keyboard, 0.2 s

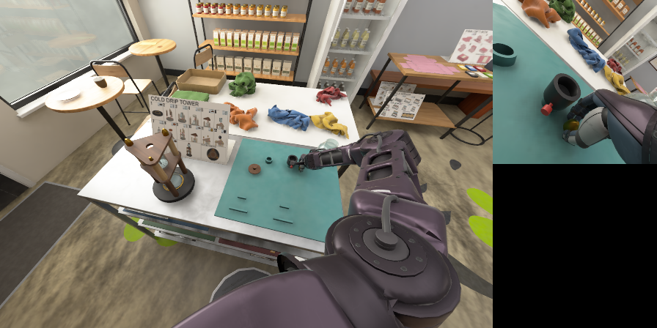R 274 663 499, 0 100 0, 22 0 97, 17, tips 13 24 105, 20 53 105, 5 54 106, -8 34 55, -18 33 50. Base. Head -28 52. Camera 1506, 0 78 62, 100 0 0

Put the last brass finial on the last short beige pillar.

> x14 thumb 0 -3 -1 index -1 3 0 middle 0 -2 -1
